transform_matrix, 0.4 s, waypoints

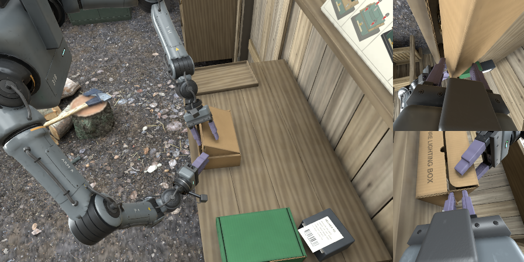R 501 -133 95, 66 75 -1, 0 0 100, 20. L 523 -63 124, 29 -54 -79, 93 -3 37, 62. Base. Camera 445 -751 989, 4 65 -76, 99 -11 -5
right matrix: -0.749 0.003 0.663 0.501 0.663 0.004 0.749 -0.133 0.000 1.000 -0.005 0.095; gripper: 0.020
left matrix: 0.220 0.931 0.293 0.523 0.841 -0.028 -0.541 -0.063 -0.495 0.365 -0.789 0.124; gripper: 0.062
base: 0.000 0.000 0.000

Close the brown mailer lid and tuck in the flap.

right matrix: -0.749 0.024 0.662 0.495 0.663 0.027 0.748 -0.137 0.000 0.999 -0.037 0.098; gripper: 0.022
left matrix: 0.187 0.953 0.240 0.510 0.844 -0.031 -0.535 -0.061 -0.502 0.303 -0.810 0.111; gripper: 0.065
